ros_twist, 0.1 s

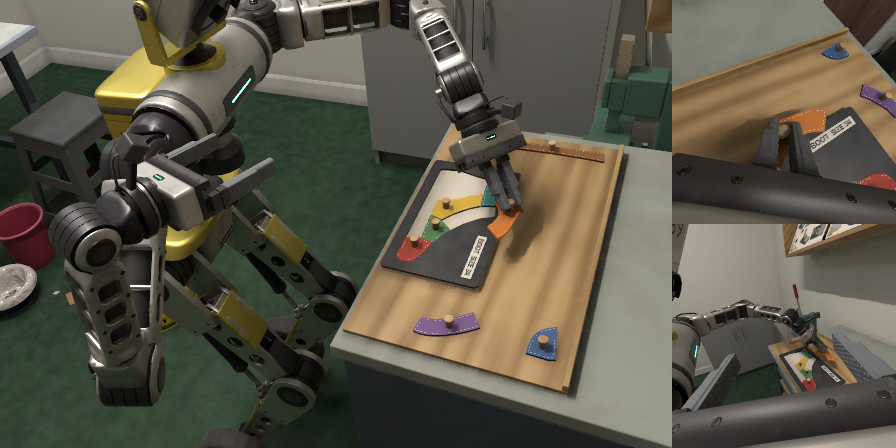R 246 -267 336, 46 89 -7, 89 -45 10, 110. L 559 2 82, 48 -51 -72, -73 -68 0, 13. Base. Camera 631 -850 809, -31 68 -66, 94 31 -12

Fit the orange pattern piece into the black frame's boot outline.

right_twist: {linear: {x: 0.000, y: 0.000, z: 0.000}, angular: {x: 0.00, y: 0.00, z: 0.00}}
right_gripper: {position: 0.110}
left_twist: {linear: {x: -0.063, y: 0.085, z: 0.001}, angular: {x: 0.00, y: -0.02, z: -0.65}}
left_gripper: {position: 0.000}
cmd_vel: {linear: {x: 0.000, y: 0.000}, angular: {z: 0.00}}
